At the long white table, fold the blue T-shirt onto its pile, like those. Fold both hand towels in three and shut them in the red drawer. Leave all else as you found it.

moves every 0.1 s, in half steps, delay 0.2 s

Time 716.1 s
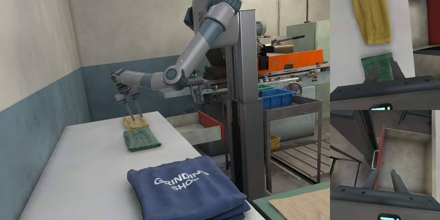C512 R548594706509592462402501479047e585490791 L451589614523596518594474520039e510531561

R396474504510500504500 L493498518498500506500
R396474502510500504503 L493498518498500508500
R396476502510498504500 L493500516498500508500
R396478500510498504500 L493500516498500508504
R396482500512500504500 L493500516498500508500
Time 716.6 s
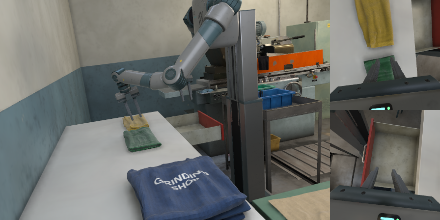C512 R527589707507595468402501478050e571496792 L449589618518597516595478520039e509531564

R396484498512500504500 L491498516498500506500
R396486496510500504500 L491498516496500506500
R396488496510500504500 L491498516496498506503
R396492494510500504500 L491498516498498508500
R396494492510500504500 L491500514498500508500
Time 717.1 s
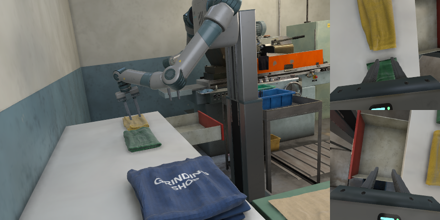C512 R505586707506597476402500478050e554506789 L447589622514598514596483521046e509531566

R395496488508500504500 L493500514498500508500
R395498486506500504503 L493500514498500506503
R395500486506500502500e426550451 L491498514498500506500
R395502486506500502500e424548447 L491500514498500506500
R395502484506500502500e424546443 L491500514498500506500
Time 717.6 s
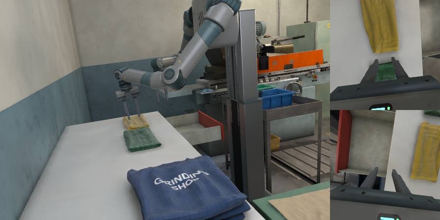C512 R486586706504598481402500478053e541514782 L445589625510599513597488521049e509531568

R395502484506500502500 L491502514498500506503
R393504484506500504500 L491504514498500506500
R395504482 L491506514498500506500
R395506482506500504500 L491508514500500506500
R395506482 L491508514500500506500
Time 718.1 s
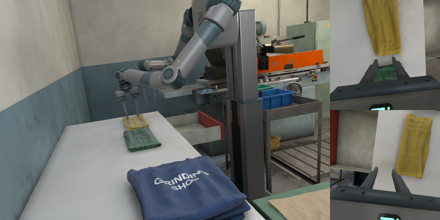C512 R461587702503599485402500478053e522524769 L442590628505599512597492521052e508531571

R397508482506500502500e423518433 L490510512500500506500
R397508482506500502500e425516433 L490510512498498506500
R399512482e427512433 L490510512498498506500
R401516482e429506435 L491512514
R407522482e435504436 L490512512498500506500
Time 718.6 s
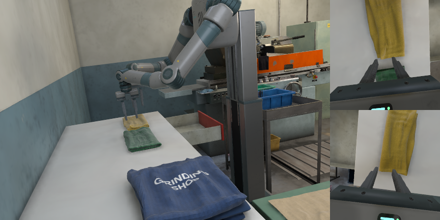C512 R440590699503599489403501478053e506527756 L439593631501599511597496522052e508531574

R415526481 L490512510
R429526485 L492508508
R445520486 L496506506500500504500
R468512491
hold
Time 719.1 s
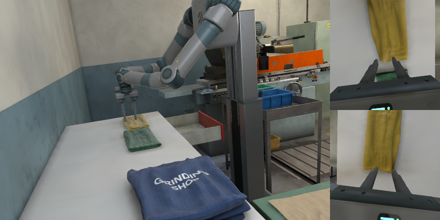C512 R422595696503599489403501478053e495527745 L437595634499599510598499522052e507530576

L502498500
hold
hold
hold
hold
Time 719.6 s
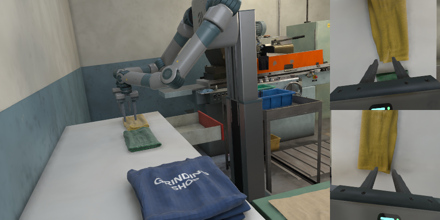C512 R420596695502599489403500478053e494527744 L437596634498599510597500522052e507531577

hold
L500496498
hold
hold
L502498498
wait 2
R500506498502500500495 L504508498500500498495
R500524498502500496500 L504526498502500496500
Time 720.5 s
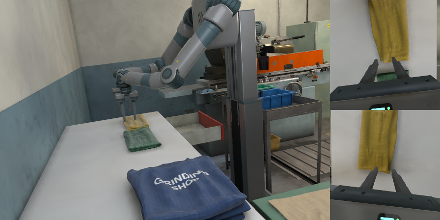C512 R420596695502599490403500478053e494527744 L436596634498599510597500522052e507531577

R498540498502500494495 L502540498502500492492
R498548498502500492500 L502550496502500490500
R498550500504500492500 L502552496502502490500
R500552500504500490500 L504552498504502490500
R502544498 L504546498
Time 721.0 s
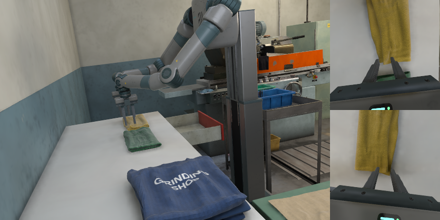C512 R420604695507599491403505478043e491528739 L436603634503599511597495522042e506530580

R502530498502500496500 L504530498502500496500
R502516498502500498497 L502518498500500500497
hold
R502504500 L502506498
hold
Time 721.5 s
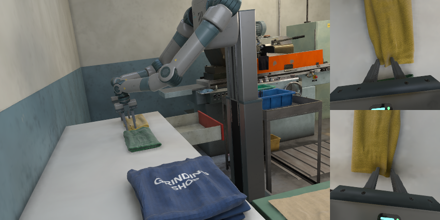C512 R419609695511599492403509478040e489528735 L437609634506599512597491521040e505528583

hold
hold
L502504498
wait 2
R504504500500500502490 L504504498500498500490
R506504500500500502490 L504504498500498500490
R506504500500500502490 L506504498500500500490
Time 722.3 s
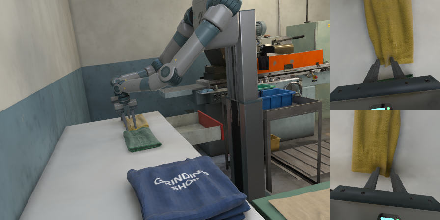C512 R419609695511599492403509478039e489528735 L437609634507599512597491521040e505528584

R508502500500500502490 L506504498500500502490
R508504500500500500490 L508504498500500502490
R508504500500500500490 L508504498500500502490
R508504500500500500492 L508504498498500502490
R510504502 L510506498498500500492
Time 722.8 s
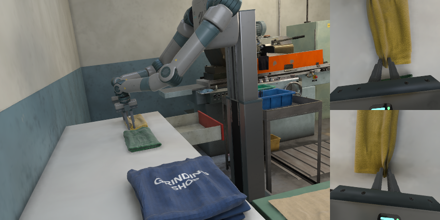C512 R420609696511599492403509478015e489528736 L437609634507599513597491521017e506529583

R512502502500500500494 L510506498498500500492
R512504502500500500494 L512506498500500500493
R510504502500500500494 L510506498500500500493
L510506498500500500493
L508506498
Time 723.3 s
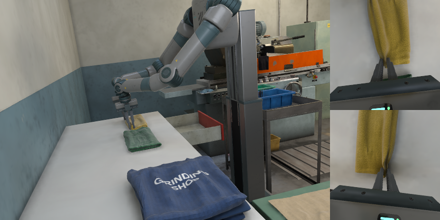C512 R421609696510599492403508478011e490528737 L438608634506599512597491521013e507530582

L508506498
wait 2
R510492502500500500500 L510496498
R516478503500500502500 L516482497500500502500
R524460503498500504500 L522464499500498504500
R530442505496500506500 L528448499500498506500
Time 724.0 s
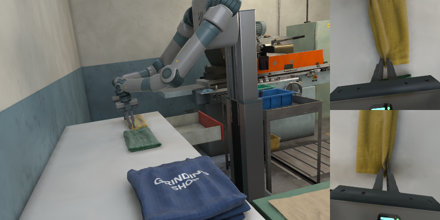C512 R422608696510599492403508477011e491528738 L438608634506599512597492521012e507531581

R536428505494500506500 L532432499500498508500
R540420504494500506500 L538426499500500508500
R542418504494500506500e530486551 L540424498500500508500
R544420504494502506500e532488549 L542424500500500506500
R546420506494502506500e532486547 L544424500500500506500e513508473
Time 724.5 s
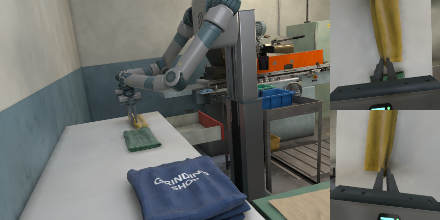C512 R428596697506599489403503477011e498526749 L444596635500599513597497522012e513535575

R550422506494502506500 L546424500502500508500e513508475
R554424506494500506500 L550424500502500508500e515508475
R556426506494500508500 L554428500502498508500
R562432506494500508500 L560434502502498510500
R566438507492500508500 L564440502502498510500
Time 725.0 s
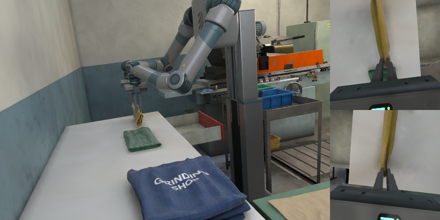C512 R437581698501599485402497478011e505523760 L453581635494599514597502522011e517538569

R572446507490502508500 L570448503504500512500
R576452509490502508500 L574454503504500512500
R580460509488502508500e570476557 L578460503505500514500e541524480
R582464509488500510500 L580466503505500514500e543524480
R586474511490500508500 L582474505505500514500e545524484
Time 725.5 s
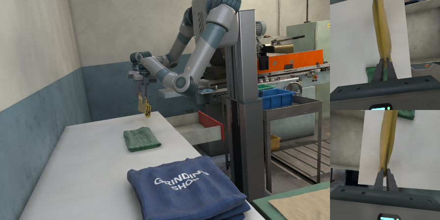C512 R449570699495598480403491479010e514519770 L464570636487598517597509523011e523542567

R587480513492500510500 L586484509504500512500e550526492
R587488515494500508500 L586492511502498510500e550526496
R587494517494502508500 L587496513500498508500e550524500
R587496519496502508500 L589498515500498508500e550522504
R589498519496502508500 L587500515500500508500e552524508
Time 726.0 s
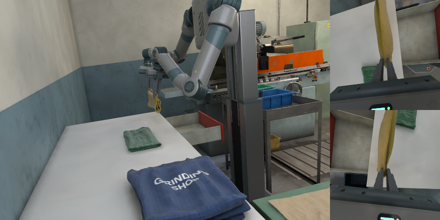C512 R468565701488595473404482480010e534510784 L483565638477595520595517524011e535548564

R585498519 L587500515500500508500e559526516
R579500517498500506500 L581500513e542518510
R565500515 L566500511498500504500e518506499
R549500512 L550500508e496496488
R528500509 L532500505e490494488
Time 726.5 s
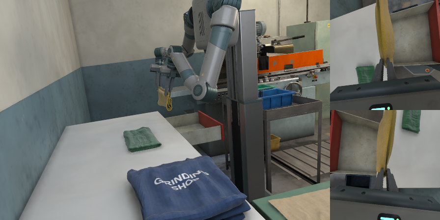C512 R485565705484594470404477481010e551502791 L500565642473594520594522525011e545553565

R514500505 Le492496494
L506500498
hold
hold
L502500498
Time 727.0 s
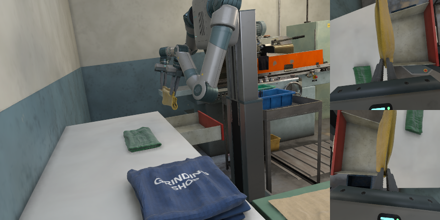C512 R490565706483594470405477481010e555500792 L505565643472594520594523525011e544552564

hold
hold
hold
hold
hold
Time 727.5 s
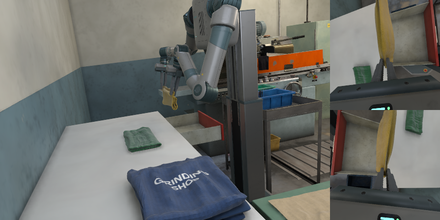C512 R491565706483594470405477481010e555500792 L505565643472594520594523525011e544552564

hold
hold
hold
hold
hold
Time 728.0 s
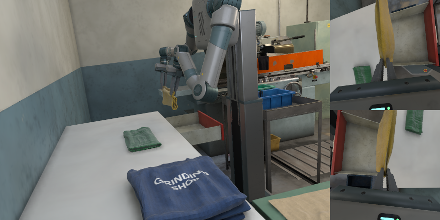C512 R491565706483594470405477481010e555500792 L505565643472594520594523525011e544552564

hold
hold
hold
hold
hold
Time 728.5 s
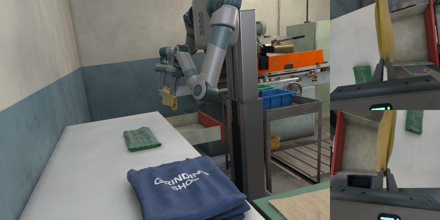C512 R491565706483594470405477481010e555500792 L505565643472594520594523525011e544552564

hold
hold
hold
hold
hold
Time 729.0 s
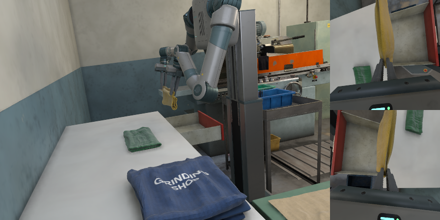C512 R491565706483594470405477481010e555500792 L505565643472594520594523525011e544552564

hold
hold
hold
hold
hold
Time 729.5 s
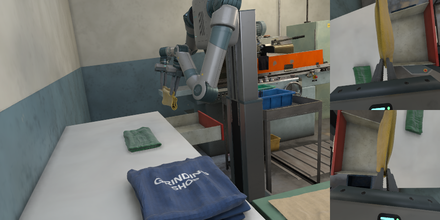C512 R491565706483594470405477481010e555500792 L505565643472594520594523525011e544552564

hold
hold
hold
hold
R504508502 L504508500
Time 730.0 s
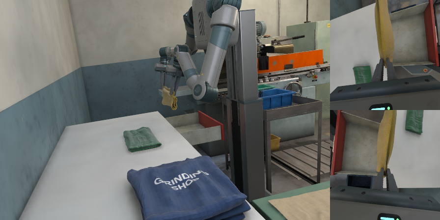C512 R491565706483594470405477481010e555500792 L505565643472594520594523525011e544552564

R508518502500502502500 L508520502498500502500e526510505
R512534502502502504500 L512534502e548518508
R514544503 L516546503498500504500e568524511
R516556503502502504500 L516556503498500504500e578524511
R514560503502502504500 L514564503496500504500e585522513
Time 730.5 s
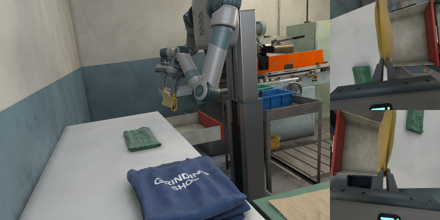C512 R492569706483594470405476482010e559502791 L506569643472594519594523525011e550554565

R510566502502502506500 L508566502496500504500e584518511
R506566500502500508500 L504570500496500506500e582516511
R502566498500500508500 L500570498496500508500e580514511
R498566498500502510500 L498570498496498510500e578512511
R494566498500502510500 L494568498496498510500e579508515
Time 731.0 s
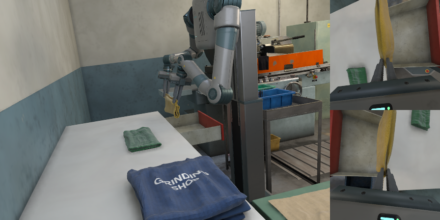C512 R494580707480594471405474482010e565508787 L508580644470594518594525525011e564557566

R494566496500502512500 L494568496494498512500e577504517
R492564496498502512500 L492568496494500512500e575504521
R492564496498502512500 L490568496495500514500e571502521
R490564496499502514500 L488568496495498514500e567500523
R486564497501502516500 L486568495495498514500e551498514
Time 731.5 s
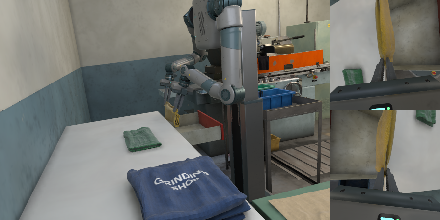C512 R492596706473592471407467483010e573516780 L507595644464592514591532525011e582559570

R486564497501502514500 L486568495495498514500e536498509
R488564496500502512500 L488568494494500512500e532500511
R498562498500502508500 L498568498496500508500e539498523
R510562502502502504500 L510566502496500504500
R526558505504502500500 L524562505498500500500
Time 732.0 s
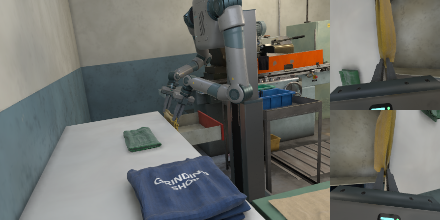C512 R489608706465589471410459484010e577522774 L504608643456589511588540525011e589559572

R538554509506500498500 L538556507498500496500
R548550508506500496500 L546552508498500494500
R550546510506500496500 L550548510498500494500e537496523
R552546510506500496500 L550548510498500494500e545494532
R550548510506500494500 L550548510498500492500e543492532
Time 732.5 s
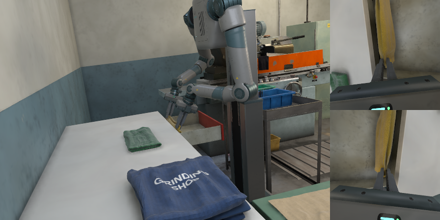C512 R495621707465590474410460484010e583526768 L509622644457590509589540524011e597558577

R550548510506500494500 L552548510498500492500e533492525
R550546510506500494500 L550546510498500492500
R550544510506500494500 L550544510498500492500
R548540510506500494500 L548540508498500492500
R540532508506500494500 L540534506498500492500
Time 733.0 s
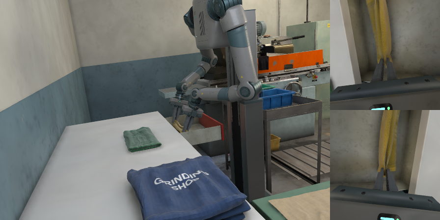C512 R504630709468592477408464482010e587526766 L519631646461592507590536523011e603557581

R532524507506500494500 L532526505
R520514503 L520516503500500494500
hold
R504502500
hold
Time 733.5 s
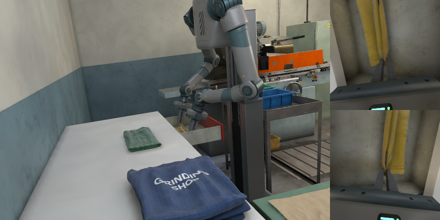C512 R512637711472594480407468481010e590527763 L527637648465594506592532523011e607556584

hold
hold
hold
R498500500
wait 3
L504500498500500500500
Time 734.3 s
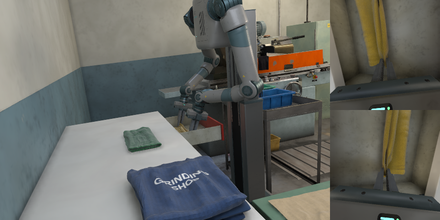C512 R512637711472594480407468481010e590527764 L527637648466594506592532523011e607556584

R504500500500500500500 L506500500
R506500500e510498498 L510500502500500502500
R508498502498500502500e518498493 L514498501e520496505
R510498502e526498489 L518498501500500504500e532492511
R512498502498500504500e532498487 L520498501500500506500e539488515
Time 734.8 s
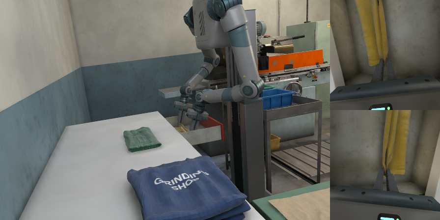C512 R513638711472594479407468481010e590527764 L528637648465594506592533523011e607556584

R512498502498500506500e531498485 L518498503500500506500e535488513
R510498500498500506500e531498483 L516498503500500506500
R508498502498500504500e527498483 L514498501
R506498500498500504511e523500483 L510498502500500504510
Re516500487
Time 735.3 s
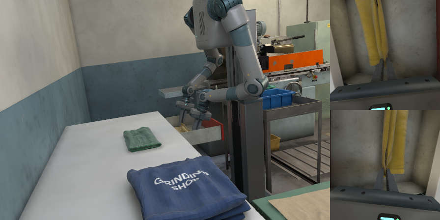C512 R515637712468592478408464482010e596527761 L531637649462592506590536523011e614554586

L504500500
R500500498500500500497 L502498498500500500497
hold
hold
R500498498500500500511 L500500498500500500511
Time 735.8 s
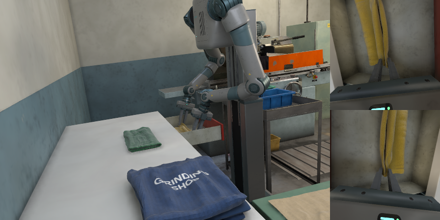C512 R516637712467592477409463482018e599526759 L533637650461592506590537523018e616553586

R504496500e510500496 L502498500
R508492500500500500505e518498491 L508494500500500500511
R516484501 L514484501
R520474503 L522474503
R528462505e540474498 L528464505
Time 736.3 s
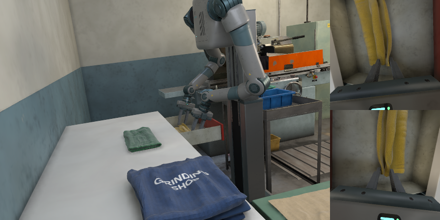C512 R517636712467592477409463482034e601526758 L533636650461592506590537523034e617553586

R532452507e552470492 L532454507e532488497
R532440507 L530440505e526490487
R524434505 L524434503e511496478
R514448501 L516448501e501500480
hold
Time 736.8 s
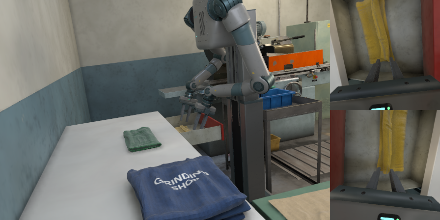C512 R523626713468592477409463482034e610520758 L539626651460592506590537523034e622551584

hold
L498498500
hold
hold
hold
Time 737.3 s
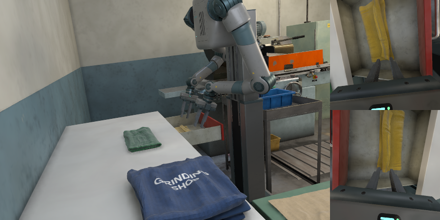C512 R523623714467592477409463482034e611518759 L540623651461592506590537523034e621551583

hold
L498500498
R500500496 L498502498
hold
L498500498
R500498498
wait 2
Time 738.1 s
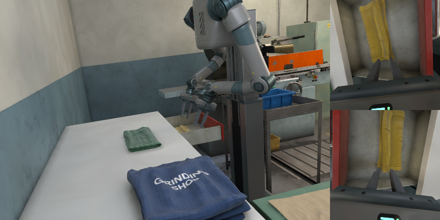C512 R524623713467592477409463482034e612518758 L540623651461592506590537523034e621551583

R492498494502500498492 L492500498502500498492
R486500489502500494483 L482500499504500494483
R473500481502498488500 L470502501506502490500
R465502475501498482492 L460502502507502484492
R459506472501496478500 L452506502509502480500e438522504
R455510470501498476491 L448510502509502478491e428522507
